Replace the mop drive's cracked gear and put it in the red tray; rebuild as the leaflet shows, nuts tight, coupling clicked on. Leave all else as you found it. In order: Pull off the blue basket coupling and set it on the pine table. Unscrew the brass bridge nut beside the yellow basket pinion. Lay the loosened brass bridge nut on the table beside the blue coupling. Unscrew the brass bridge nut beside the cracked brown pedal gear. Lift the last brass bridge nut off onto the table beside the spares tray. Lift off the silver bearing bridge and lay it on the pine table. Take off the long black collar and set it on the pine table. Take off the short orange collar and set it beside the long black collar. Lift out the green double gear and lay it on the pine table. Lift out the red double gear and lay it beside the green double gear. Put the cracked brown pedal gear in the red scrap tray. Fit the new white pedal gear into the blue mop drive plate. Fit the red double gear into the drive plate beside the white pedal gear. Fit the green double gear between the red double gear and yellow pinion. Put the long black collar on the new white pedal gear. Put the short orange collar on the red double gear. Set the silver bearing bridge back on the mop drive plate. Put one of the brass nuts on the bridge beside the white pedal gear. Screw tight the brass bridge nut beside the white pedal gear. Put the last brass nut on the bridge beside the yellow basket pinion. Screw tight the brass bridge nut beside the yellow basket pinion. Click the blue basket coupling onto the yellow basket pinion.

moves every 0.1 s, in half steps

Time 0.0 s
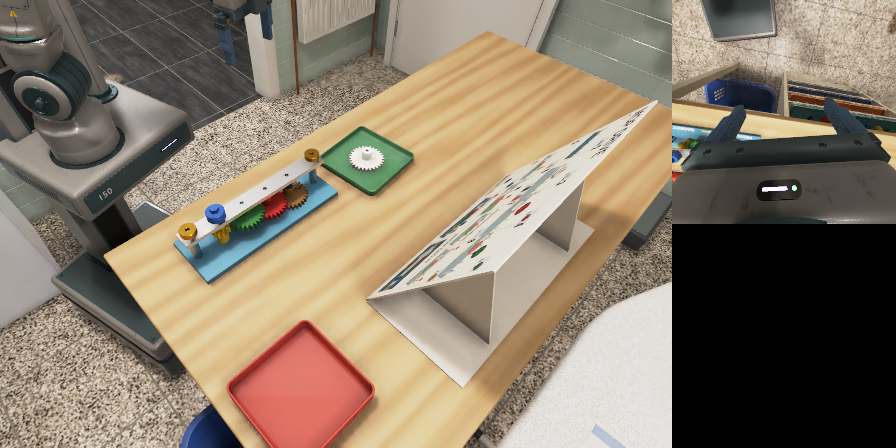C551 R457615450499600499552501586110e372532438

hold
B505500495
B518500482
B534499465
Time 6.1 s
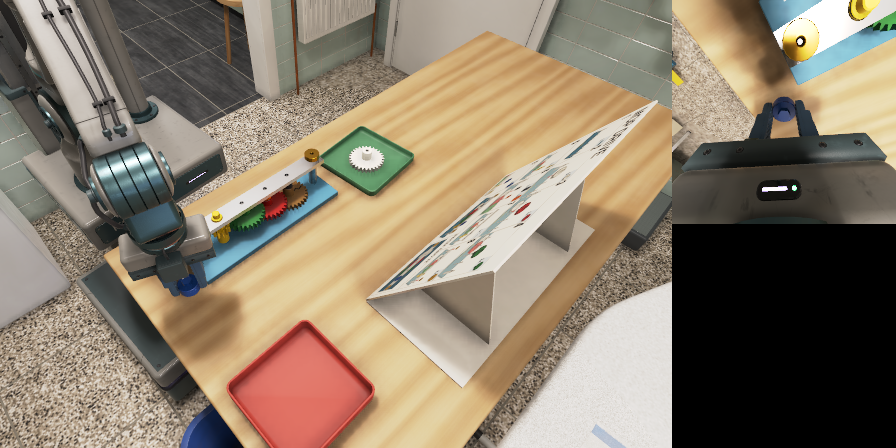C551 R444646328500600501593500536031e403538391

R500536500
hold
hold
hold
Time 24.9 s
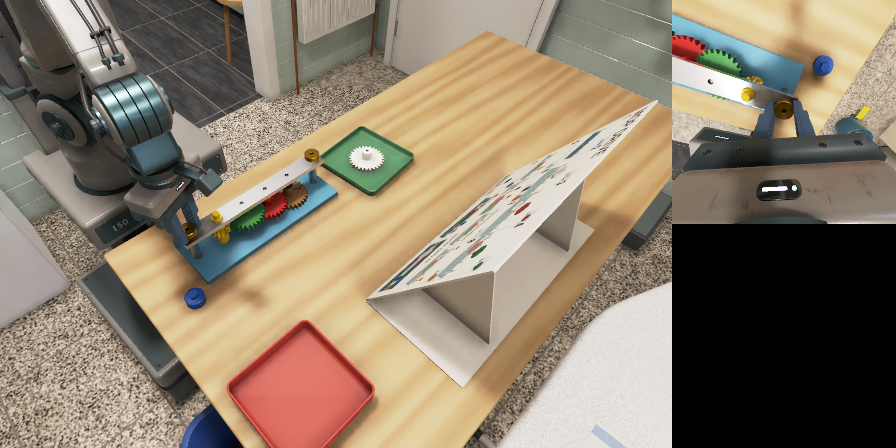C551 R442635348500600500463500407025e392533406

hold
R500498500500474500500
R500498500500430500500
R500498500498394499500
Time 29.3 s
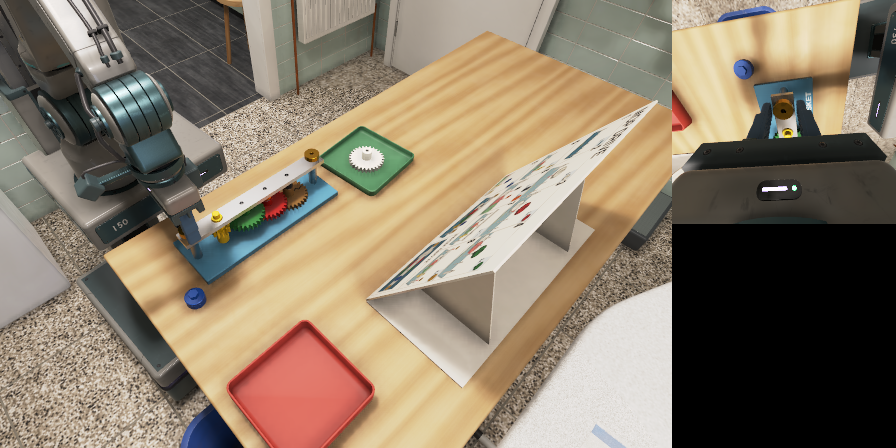C551 R442635348500600500435500576034e389533405

R498500499502620501500
R500500500500620500500
R500500500500620500500
R501500498502620501500
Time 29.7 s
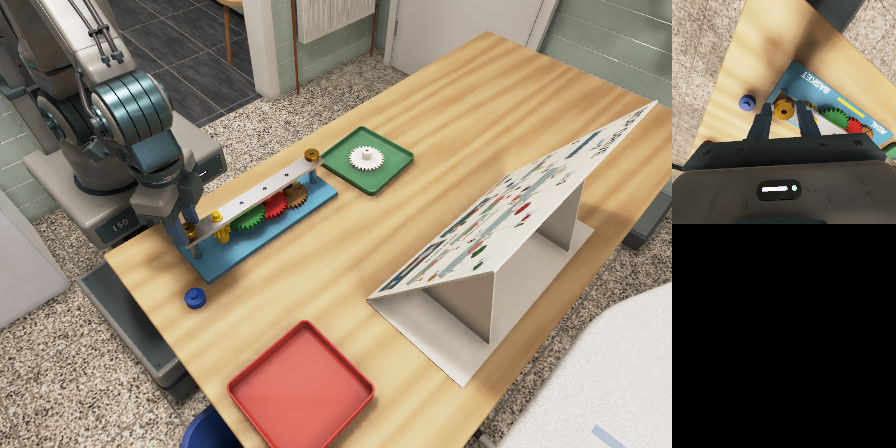C551 R442635348500600500524500597034e390533405

R498500499503620499500
R500500500502620501500
R500500500502620501500
R500500500502620501500
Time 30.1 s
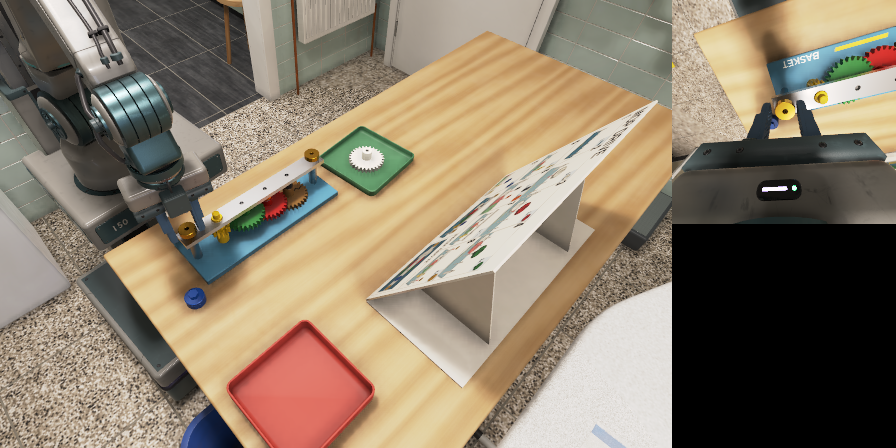C551 R442635348500600500589500546034e390533405

R500500500500620500500
R500500500500620500500
R500500500502620501500
R500500500503620499500
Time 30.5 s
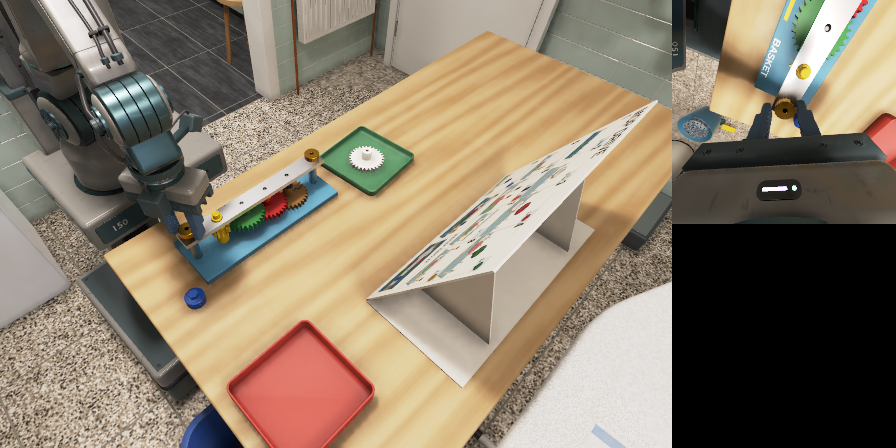C551 R442635348500600500593501464034e390533405

R500500500500620500500
R500500500500618500500
R502500501502618501500
R500500500502620501500
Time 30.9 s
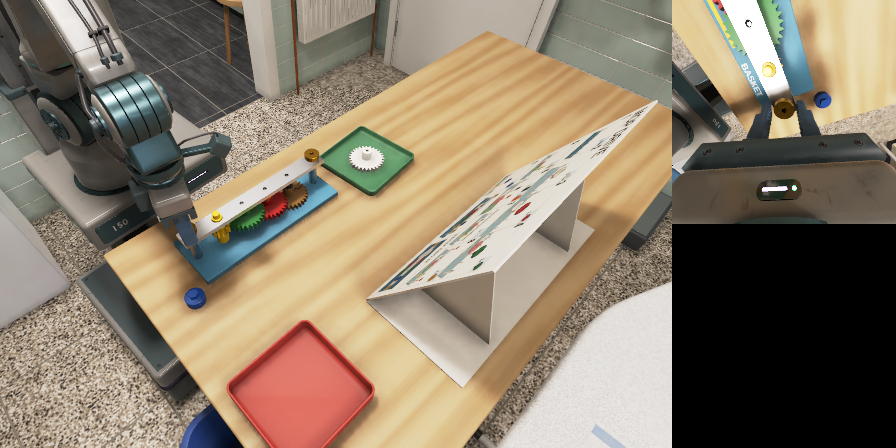C551 R442635348500600500536500407034e391533406

R500500500502620501500
R500500500500620500500
R500500500500594500500e506500506
R500500500500550500500
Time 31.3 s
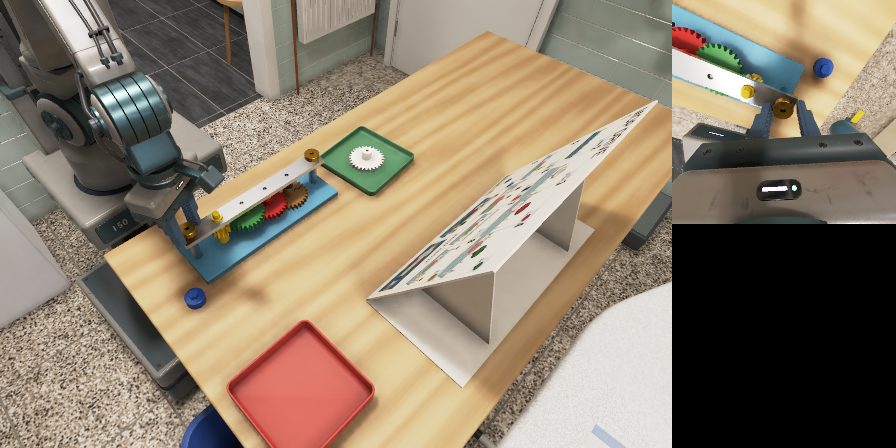C551 R442635348500600500469500405034e391533406

hold
hold
hold
R500500500500500500466
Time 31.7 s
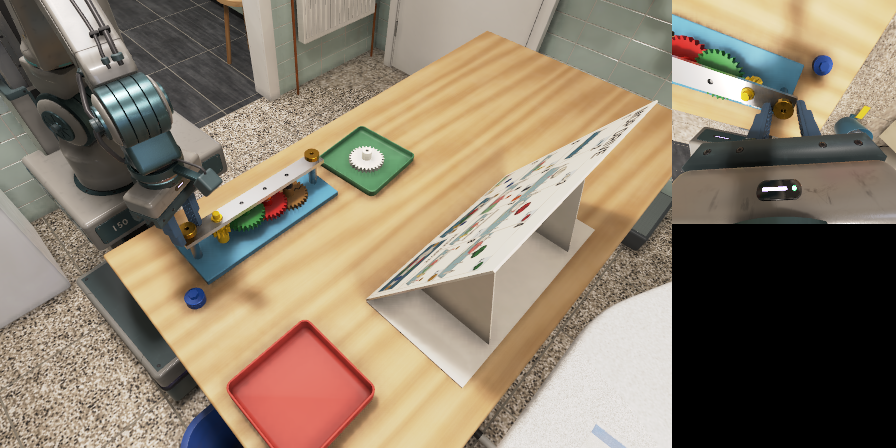C551 R442635348500600500463500407034e392533407

hold
hold
hold
R498500499500474500500
R498498499500430500500
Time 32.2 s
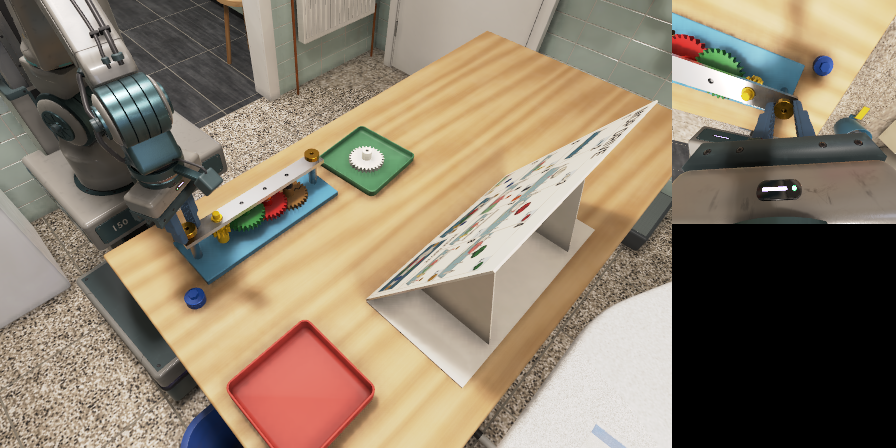C551 R442635348500600500468500405025e392533407

R498498499498396499500
R498498499498382499500
R500498500498380499500
R500498500498380499500
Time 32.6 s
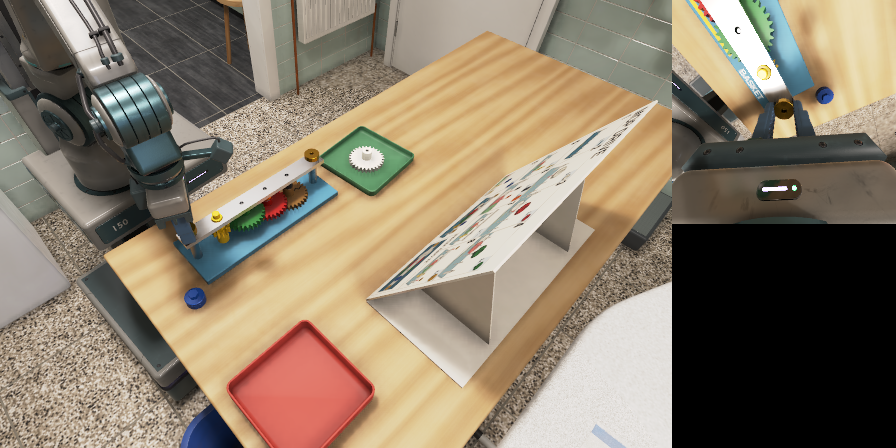C551 R442635348500600500543501410025e391533406

R500498500498380499500
R498498499498380499500
R499498502497378497500
R499498502497378497500
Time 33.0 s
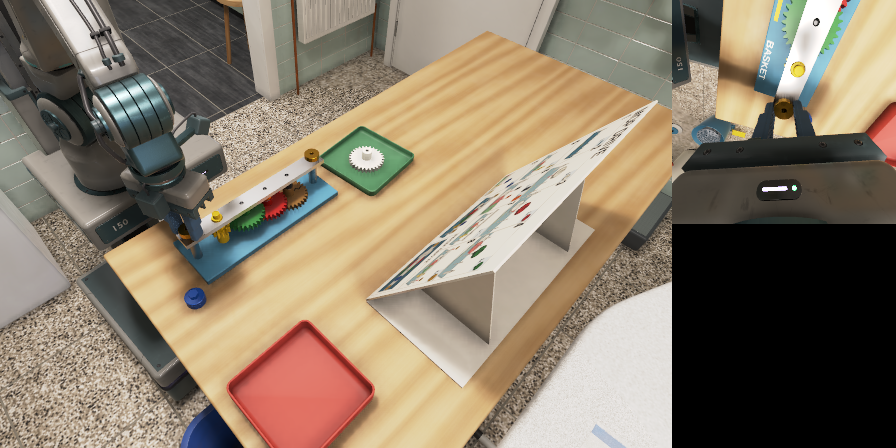C551 R442635348499600501596501473025e391533406

R499498502499380497500
R497498501498380499500
R497498501498380499500
R497498501498380499500
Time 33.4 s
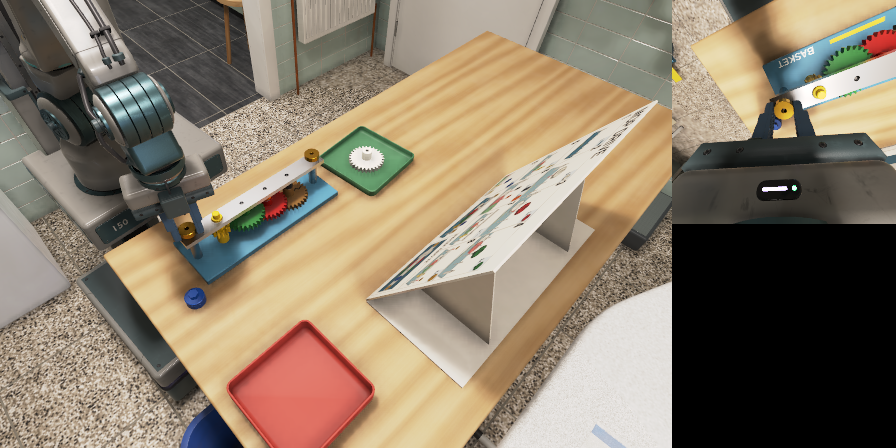C551 R442635348500600500584500554025e391533405

R497498501498380499500
R497498501498380499500
R497498501498380499500
R496498501498380499500
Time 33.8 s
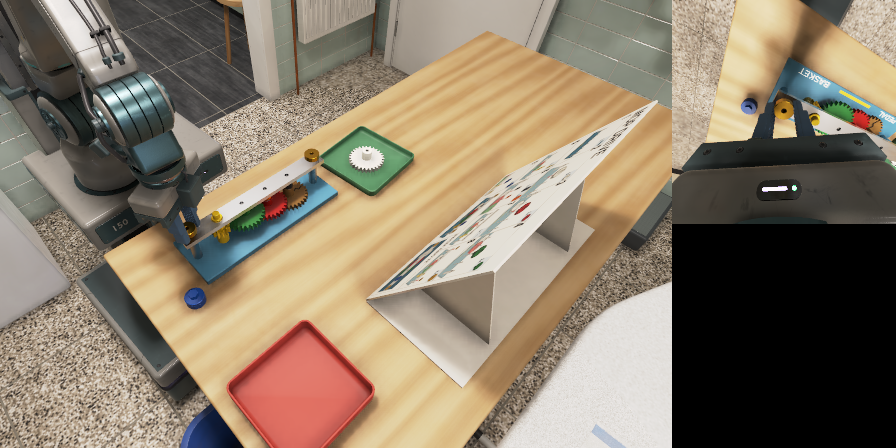C551 R442635348500600500515500599025e390533405

R496498501498380499500
R496498501498380499500
R496498499498380499500
R496498499498380499500
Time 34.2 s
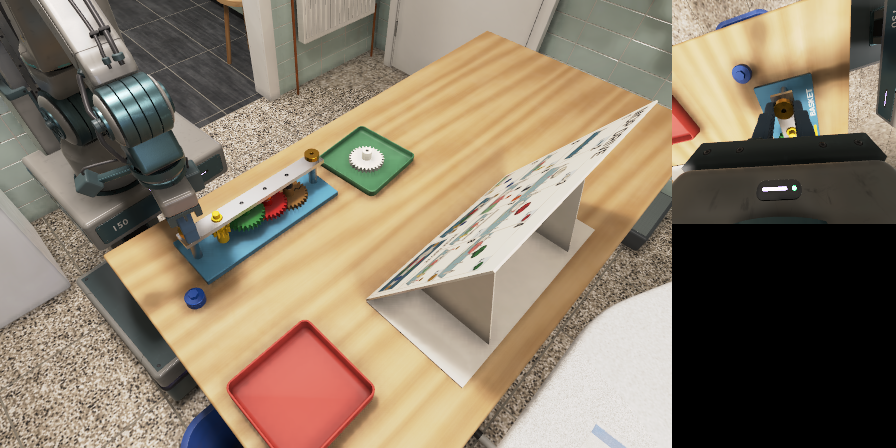C551 R442635348500600501436499577025e390533405

R496498499498380499500
R498498499496380499500
R498498499497382497500
R498498499499380497500
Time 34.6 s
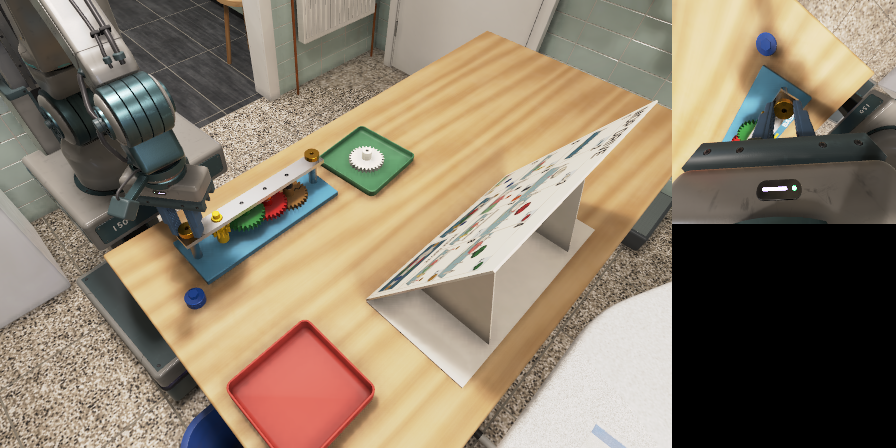C551 R442635348499600500400499503025e390533405

R498498499499406497500
R498498499499450497500
hold
R500498500
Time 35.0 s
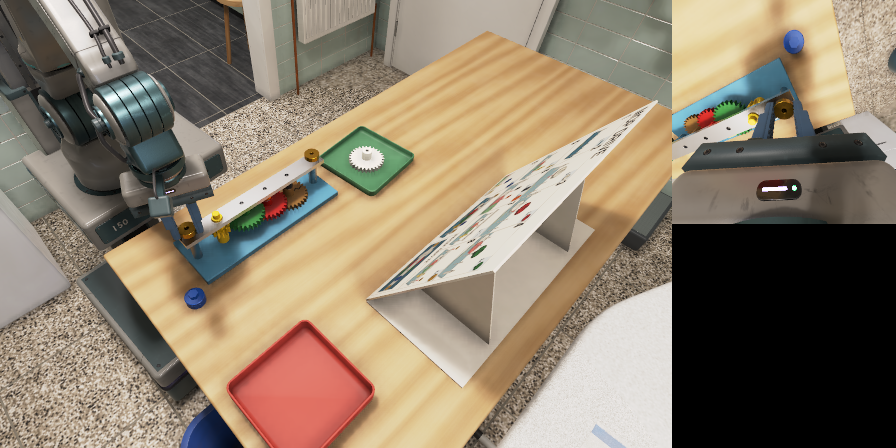C551 R442635348499600500408500461025e389533405

hold
R500498500500500500510
R500498500500500500509
hold
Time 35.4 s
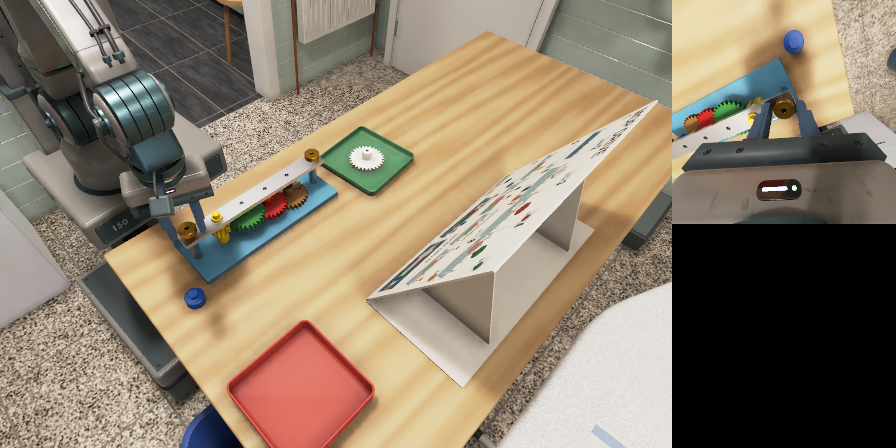C551 R442635348499600500408499461034e390533404

hold
R500500500501526498500
R498500499501572498500
R498500499500606500500
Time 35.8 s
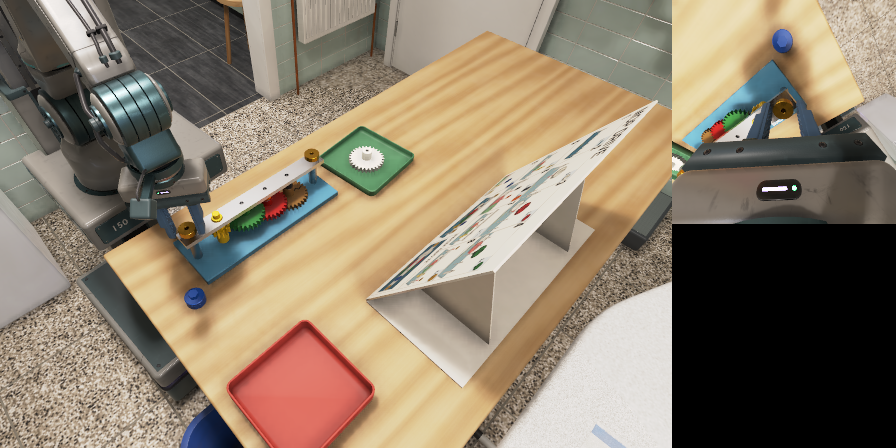C551 R442635348500600500402500482034e389532405

R500500500500620500500
R501500498502622501500
R500500500502622501500
R500500500502622501500
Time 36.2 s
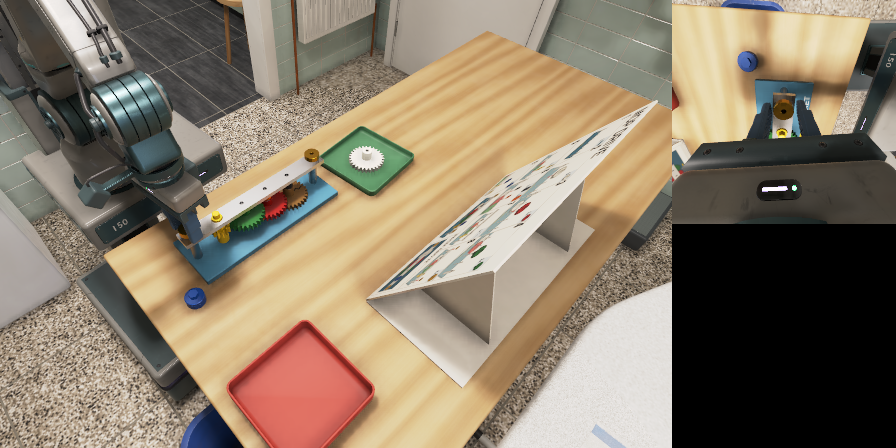C551 R442635348500600500428500570034e389533405

R500500500500622500500
R498500499502622501500
R500500500502620501500
R500500500502620501500
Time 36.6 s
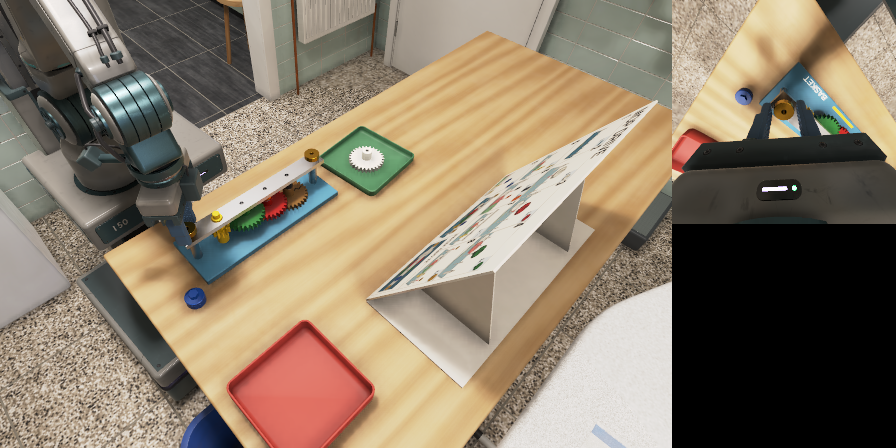C551 R442635348500600500505500600034e390533405

R500500500500622500500
R500500500502622501500
R500500500502622501500
R498500499502622501500
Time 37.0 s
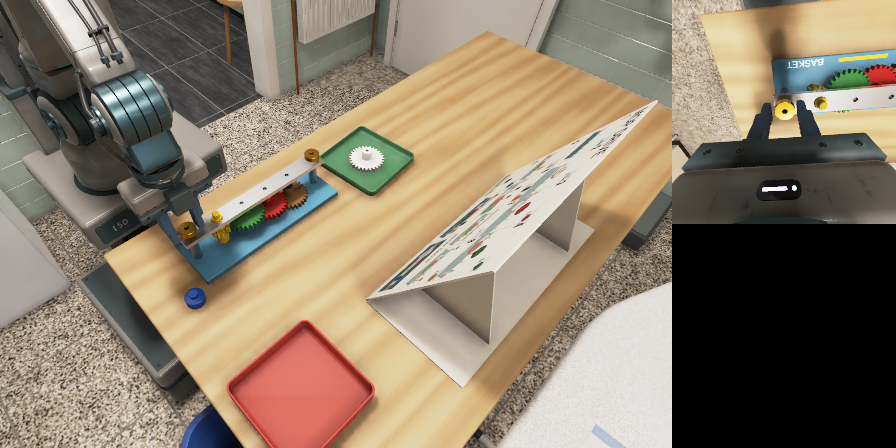C551 R442635348499600500579500561034e390533405

R500500500500622500500
R500500500500622500500
R500500500501620498500
R500500500503620499500
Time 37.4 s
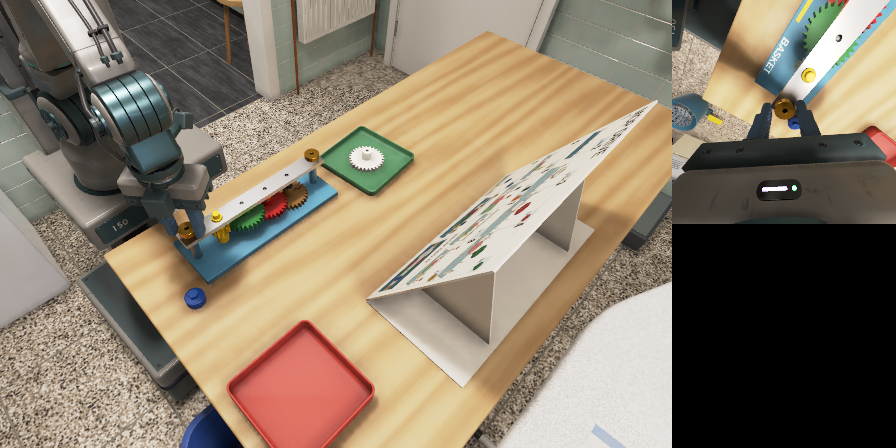C551 R442635348500600500600500491034e390533406

R500500500502622501500
R500500500502622501500
R502500501500620500500
R500500500500596500500
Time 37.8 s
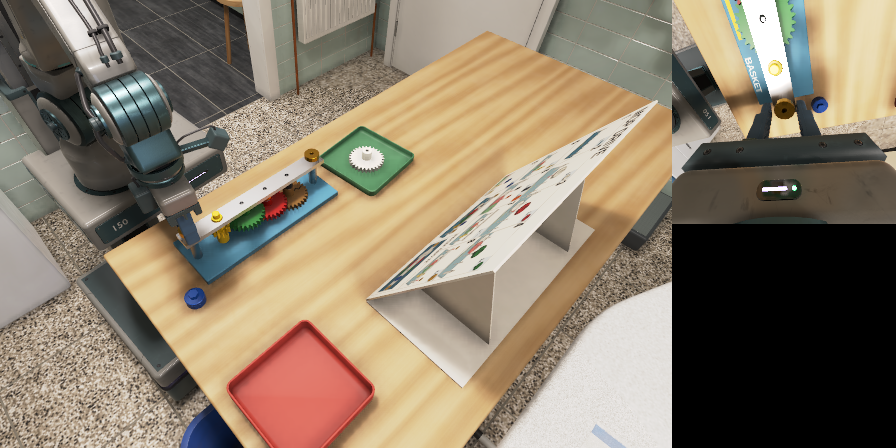C551 R442635348500600500550500414034e390533406

R500500500502550501500
hold
R500500500500502500500
R500500500
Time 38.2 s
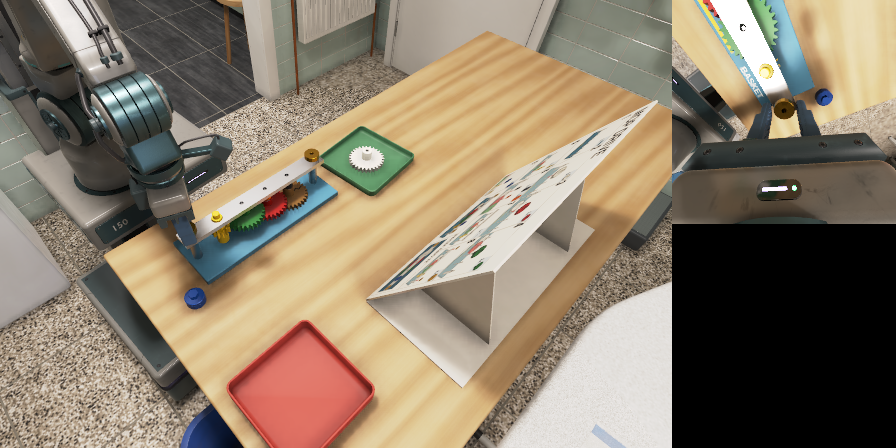C551 R442635348500600500538500408034e391533406

hold
hold
R500500500500498500466
hold
hold
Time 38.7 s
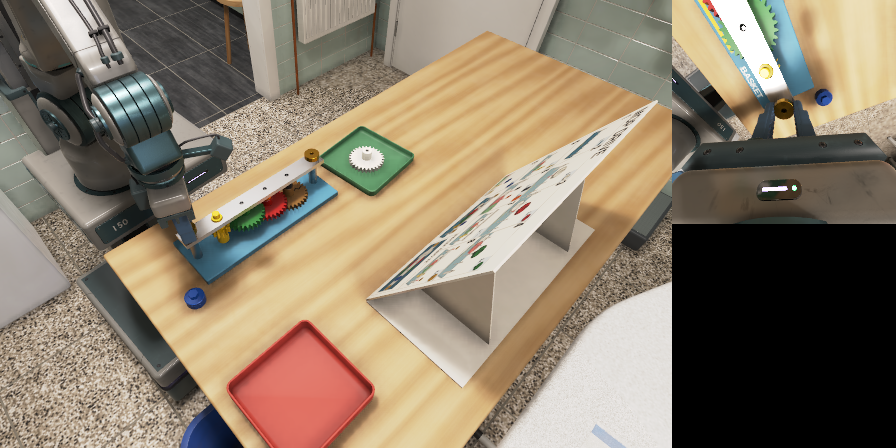C551 R442635348500600500539500408025e391533406

hold
R500500500500476500500
R500500500498430499500
R500500500498392499500
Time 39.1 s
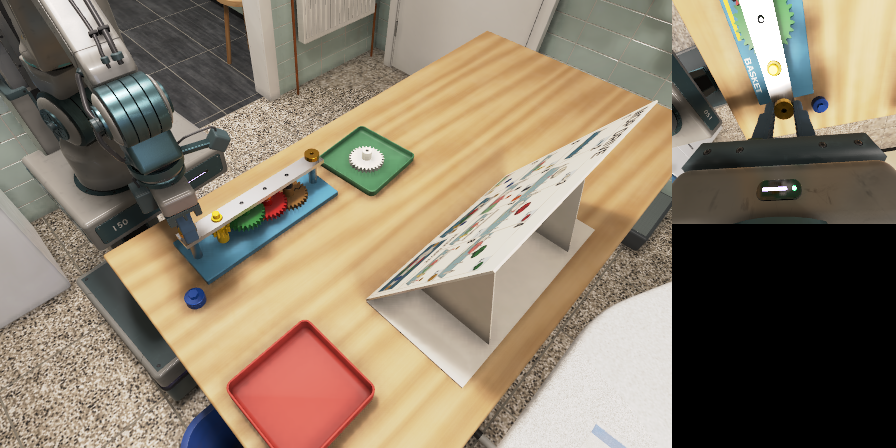C551 R442635348500600500565500424025e391533406

R500500500498378499500
R500500500498378499500
R500498500498378499500
R500498500499378497500
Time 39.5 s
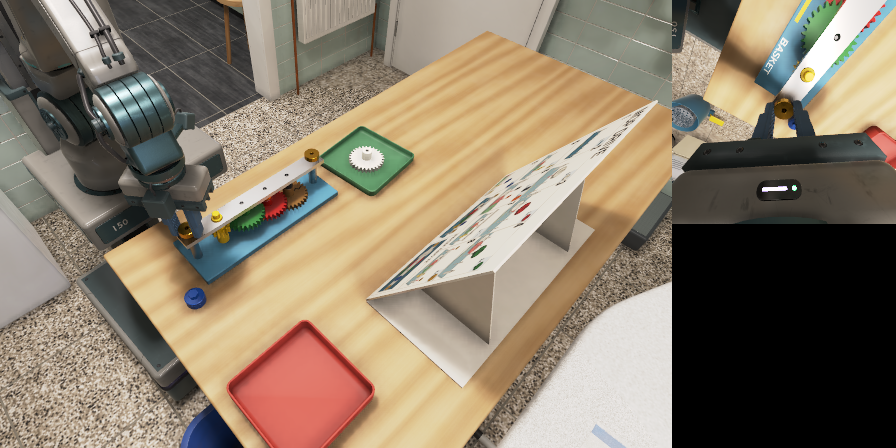C551 R442635348499600501600501501025e391533405

R500498500499378497500
R500498500499378497500
R499498502499378497500
R498498499499378497500
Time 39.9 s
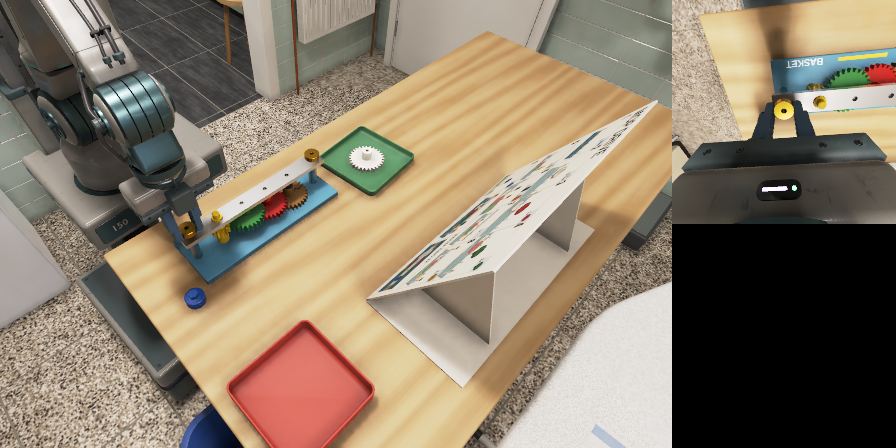C551 R442635348499600500565500576025e390533405

R498498499499378497500
R498496499499378497500
R498496499498378499500
R498496499498378499500
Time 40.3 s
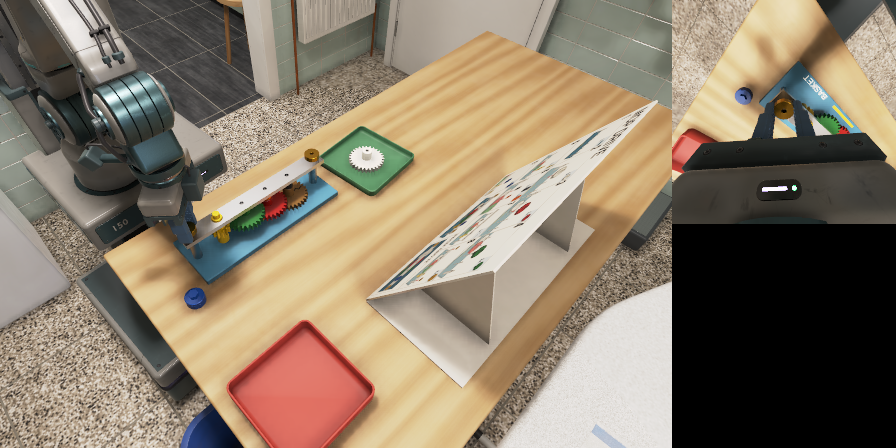C551 R442635348499600501484499599025e390533405

R498496499498378499500
R498492499498378499500
R500490500498378499500
R500490500498378499500
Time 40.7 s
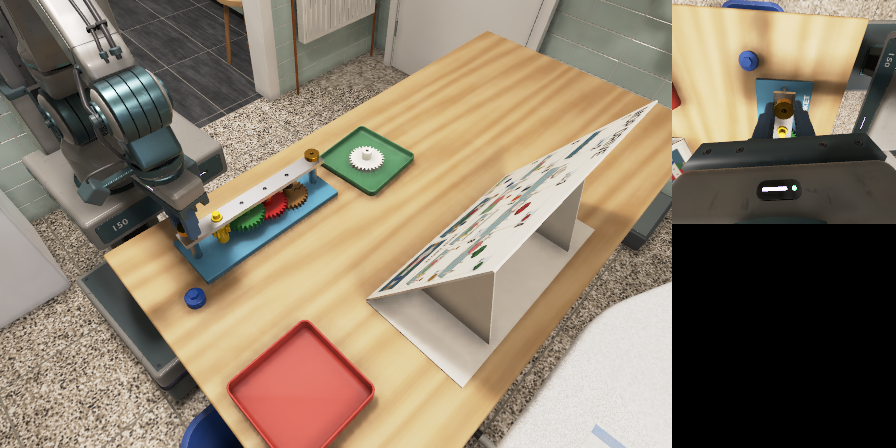C551 R442633348500600500415500553025e389532405

R500492500498378499500
R499492502500402500500
R499496502500448500500
hold
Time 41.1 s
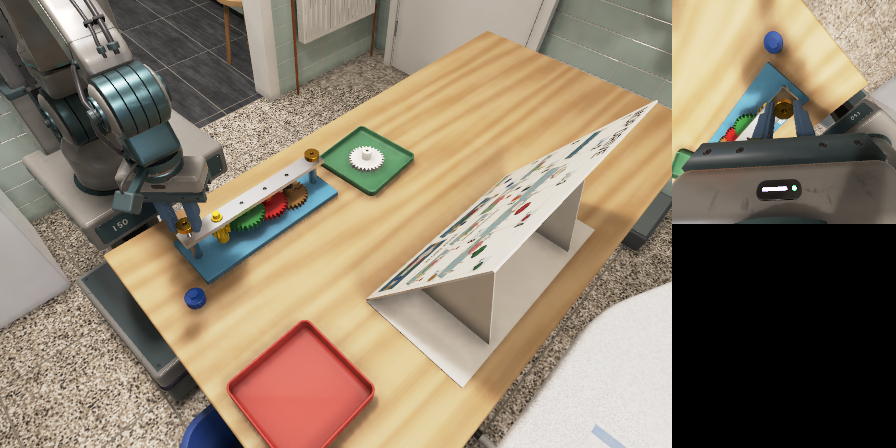C551 R442632348500600500400500500025e388532405

R500500500
hold
R509498492500518500500
R527496477500548500500
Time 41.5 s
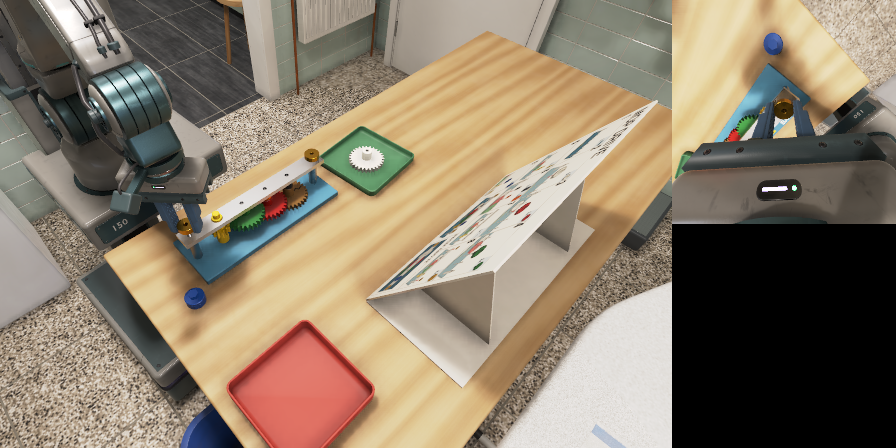C551 R443632347500600500400500509025e388532405

R539496467502576501500
R542496464502594501500e542510476
R536494468500602500500e542510483
R535494472500604500500
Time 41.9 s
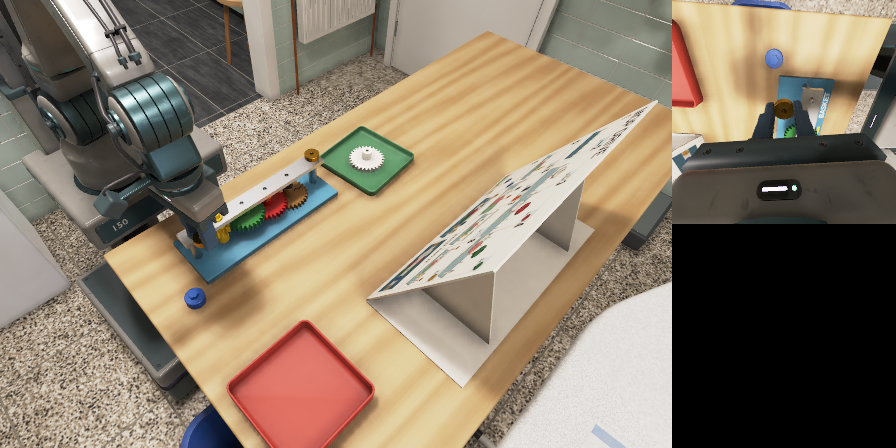C551 R451631340500600500427500568025e396534400

R533496471500604500500
R531496471503604499500
R527502476503604499500
R518512483500604500500
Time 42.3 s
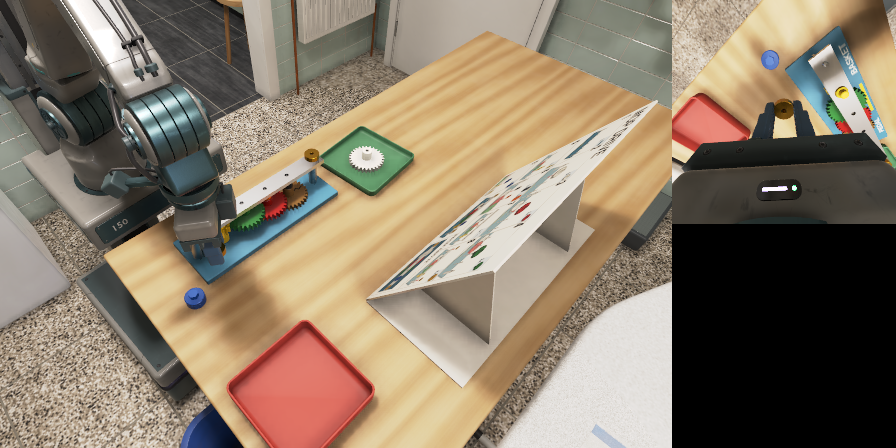C551 R457631335500600500491500600025e403537397

R510526491500604500500
R503536497500604500500
R501544498502604501500
R500550500502604501500
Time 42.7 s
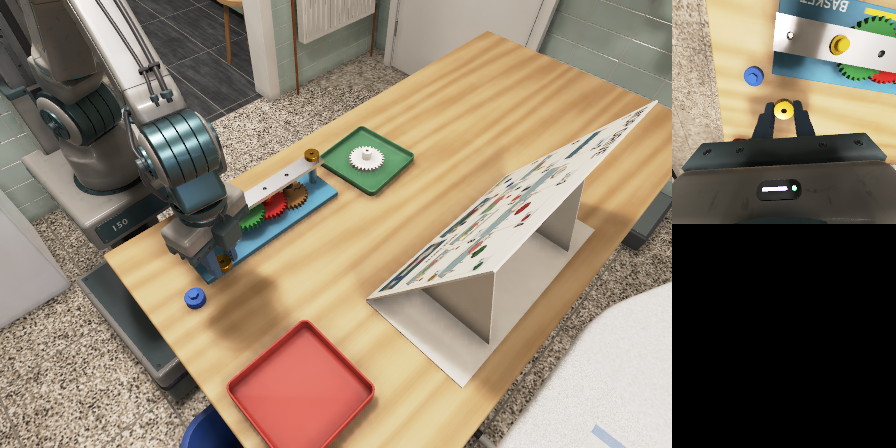C551 R458639334500600500560500580025e408539396

R500552500502598501500e535514502
R500552500501588498500e537516502
R502540501500564500500
R502520501500532500500
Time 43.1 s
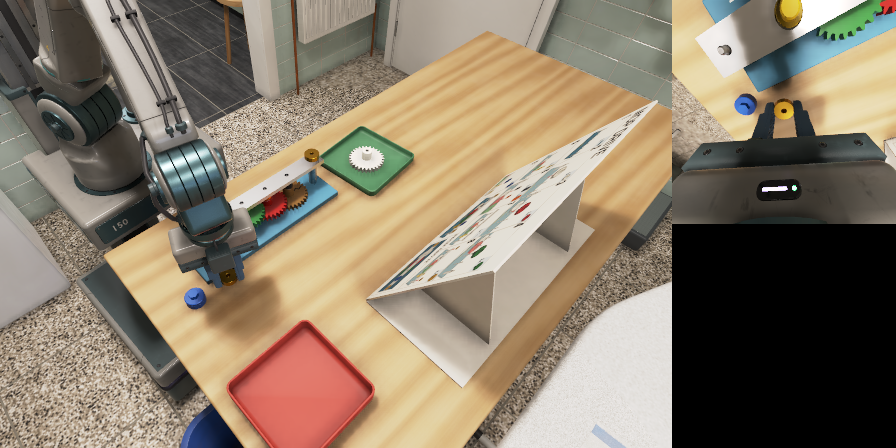C551 R458648334500600500593500537025e415542396

hold
hold
R499514502
R499530502
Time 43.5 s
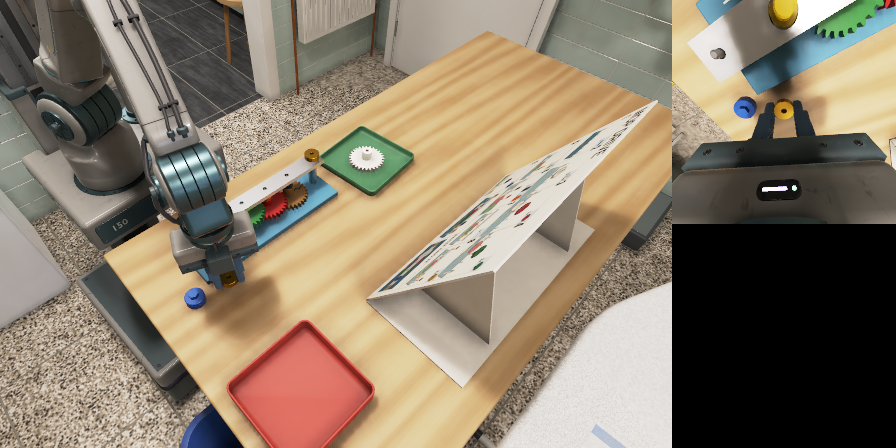C551 R458650334500600500593500536025e416542396

R500532500
R501520498
R498510499
hold
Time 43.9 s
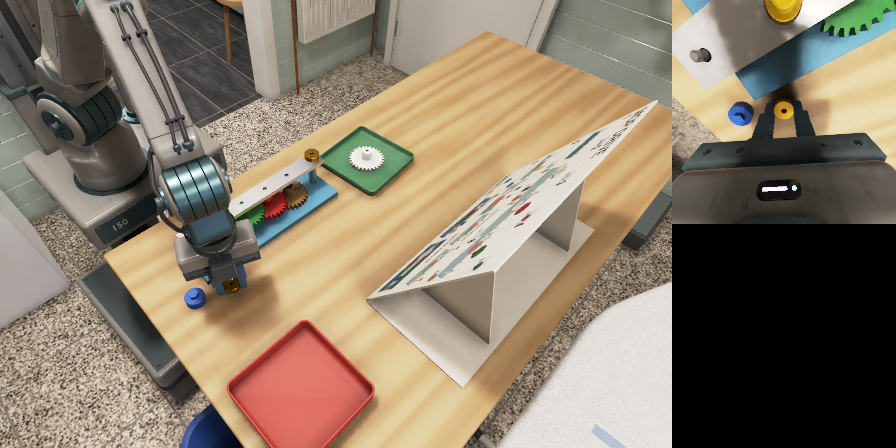C551 R458654334500600500593500536025e418543394

hold
R500502500500500500515
hold
hold
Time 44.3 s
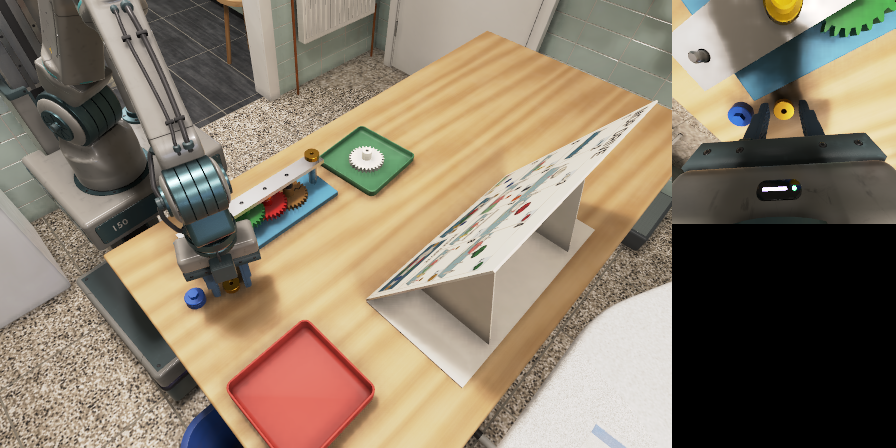C551 R458654334500600500593500536040e418543394

hold
R499488502
R499466502
R505440510500506500500
R514420526502518501500
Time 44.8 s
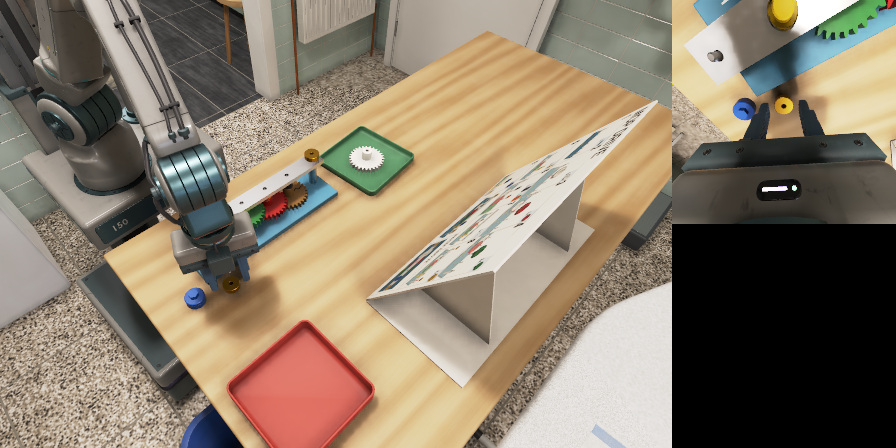C551 R458648335500600500594500535040e415541396

R527420550502534501500
R537436572502550501500
R544460587502566501500
R548478595502576501500
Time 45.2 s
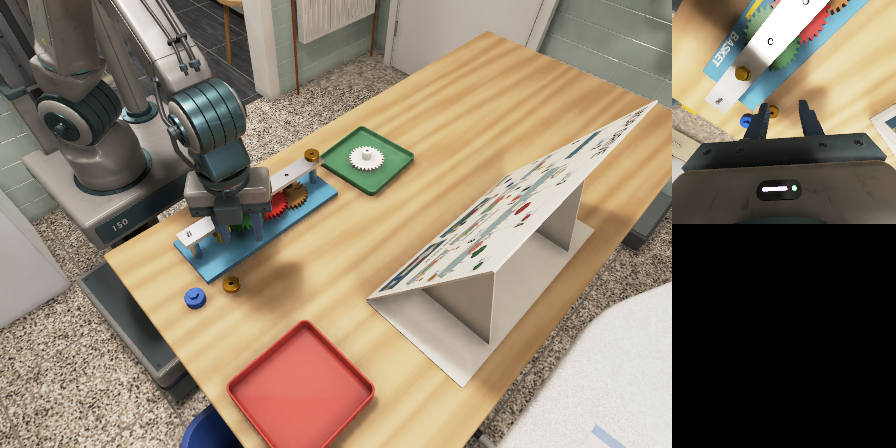C551 R466635348500600500600500502040e410537405

R552488596501584503500
R551490598502586501500
R552492596502588501500
R549490597502586501500
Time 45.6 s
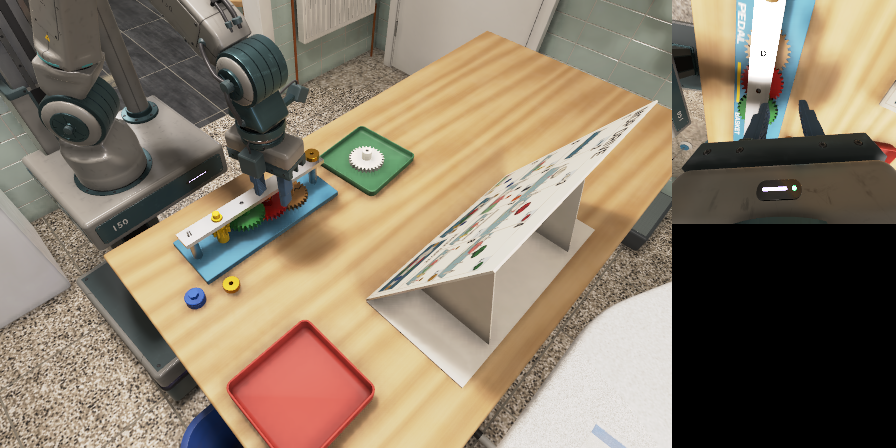C551 R476632368500600500584500446040e409537413

R551490598502580501500e513504542
R553490599502574501500
R548492588502560501500
R539494571502544501500
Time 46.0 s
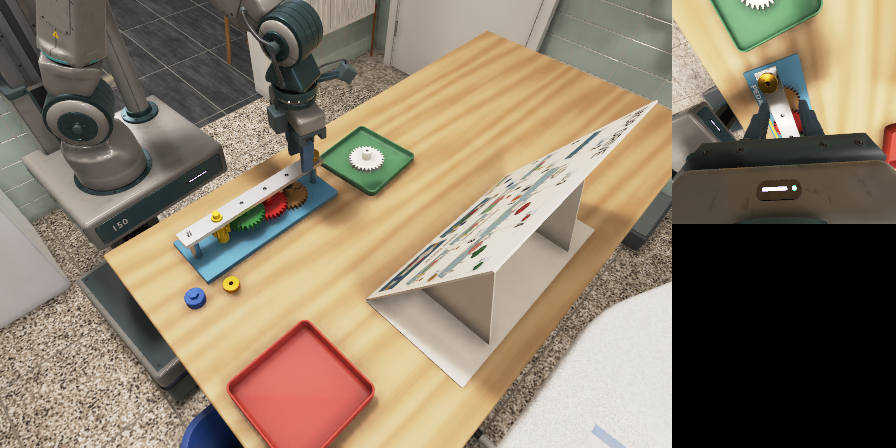C551 R487630387500600500546500411040e412538421

R524496546500526500500
hold
R502498505
hold
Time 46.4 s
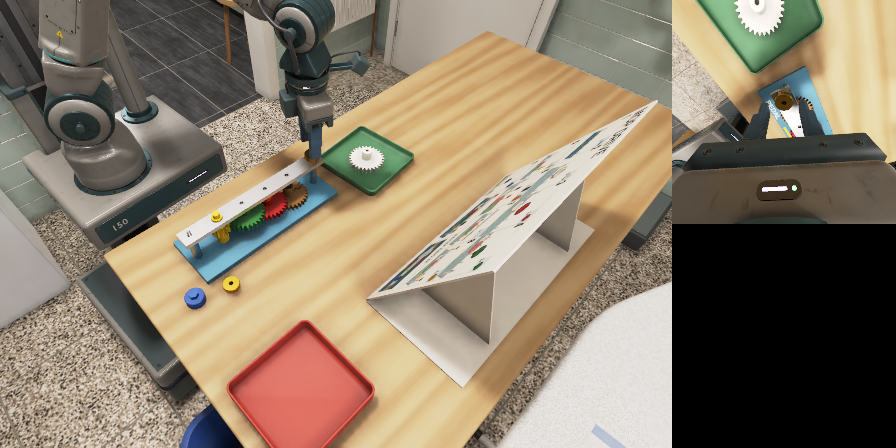C551 R490630393500600500536500407040e413538424

hold
R500514500
R500526500
R500530500
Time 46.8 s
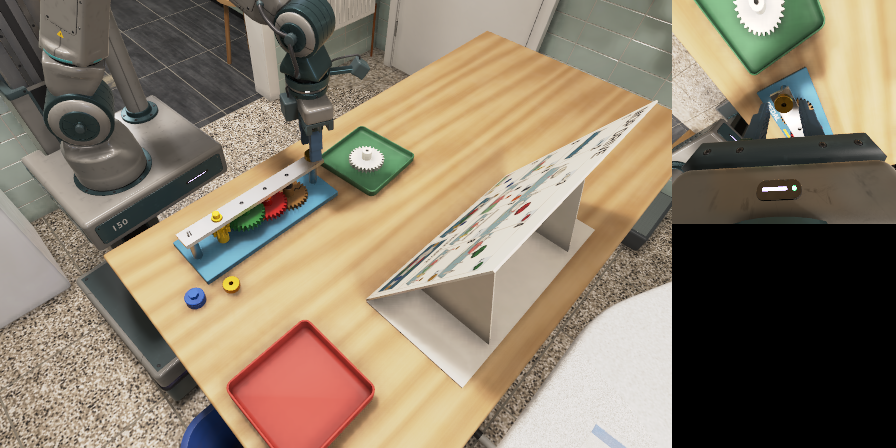C551 R490632393500600500536500407040e414539424

R500522500
R500512500
hold
R499500502
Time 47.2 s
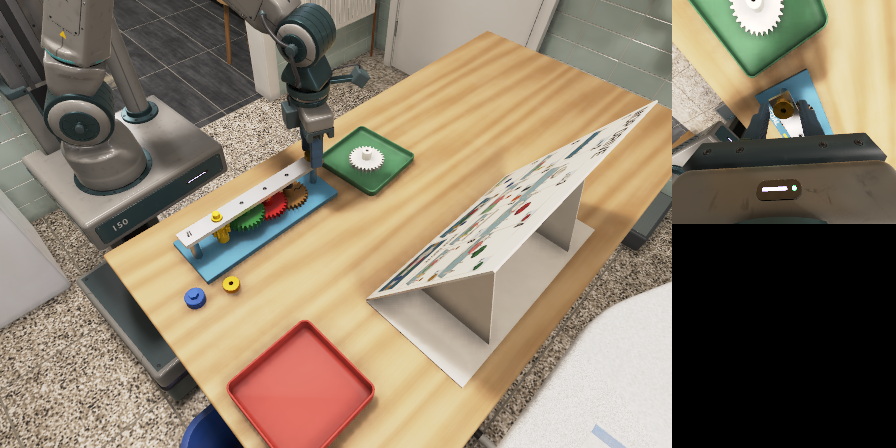C551 R490635393500600500536500407040e416539424

hold
R500500500500500500460
hold
hold
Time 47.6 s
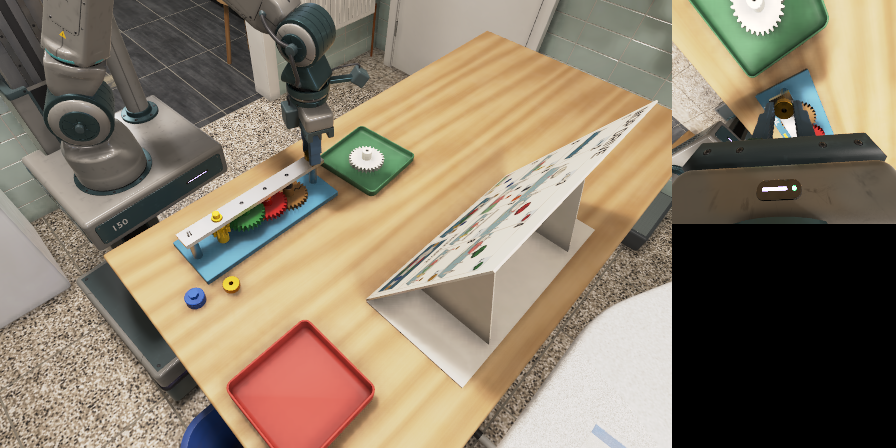C551 R490635393500600500536500407025e416539424

hold
R500500500500492500500
R500500500500454500500
R500500500501412498500
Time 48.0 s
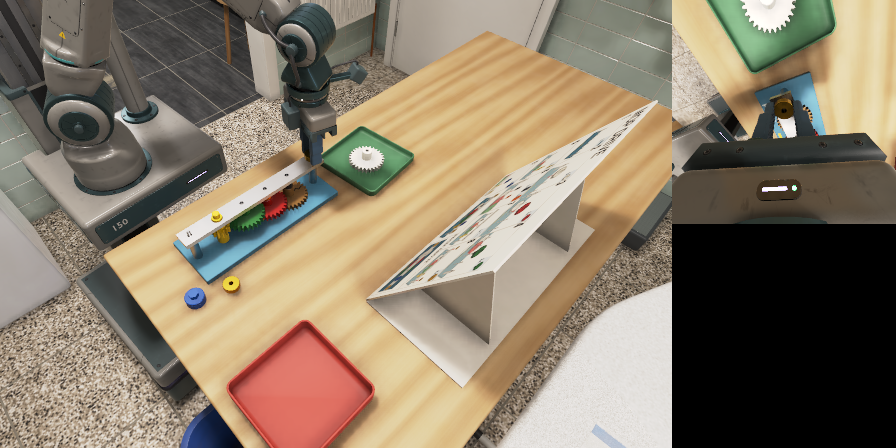C551 R490635393500600500554500416025e415539423

R500500500501388498500
R499500502499382497500
R499498502499382497500
R499498502499382497500
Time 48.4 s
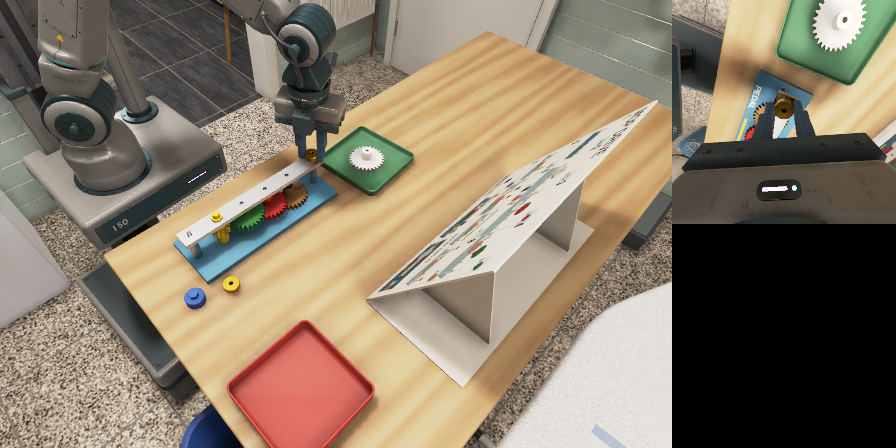C551 R490636393499600500596501473025e414538419

R497498501499382497500
R497498501499382497500
R497498501501382498500
R497498501501382498500
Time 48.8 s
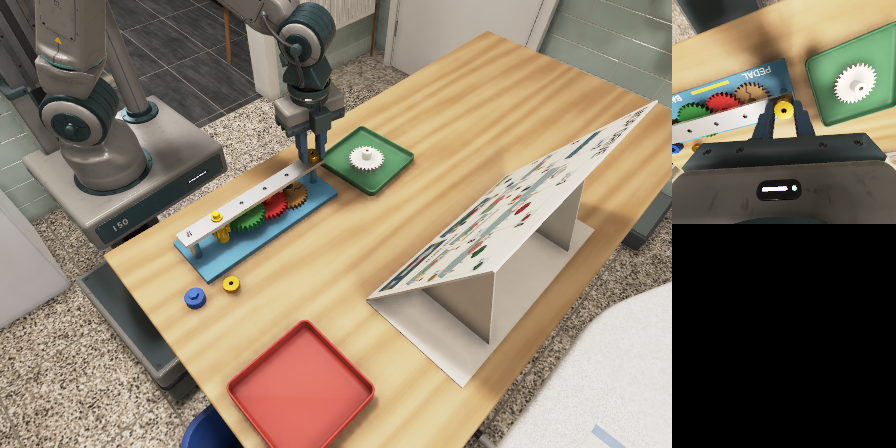C551 R490636393499600500579501561025e413538416

R497498501501382498500
R497498501501382498500
R498498499501382498500
R498498499501382498500
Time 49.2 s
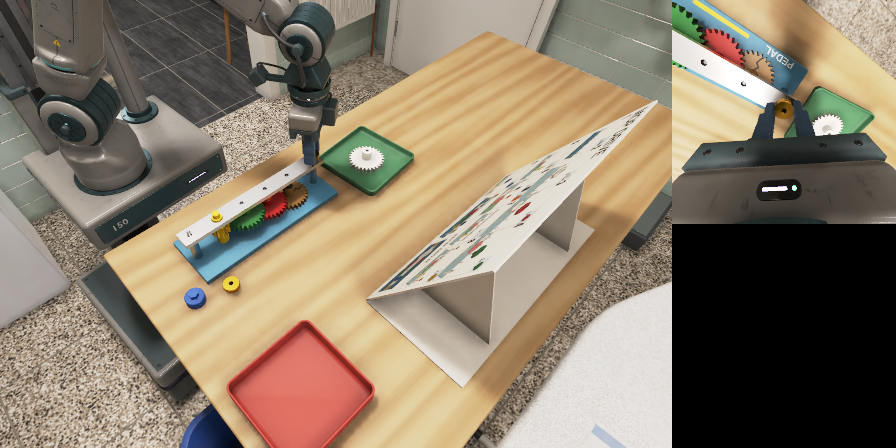C551 R490636393499600500508500600025e413538413

R498498499501382498500
R498498499501382498500
R498498499501382498500
R498498499499382497500e494498494
